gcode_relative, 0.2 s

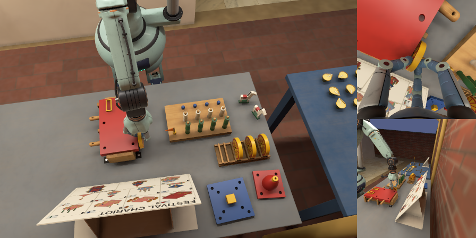R 443 9 91, 0 -4 -100, 0 100 -4, 7, tips 0 -17 146, 5 7 143, -5 7 144. Base. Camera 854 90 968, -45 7 -89, 16 99 -1

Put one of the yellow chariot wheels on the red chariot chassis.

G91 G1 X-0.9 Y-3.8 Z0.0 A0.0 B0.0 C0.0 S6.1
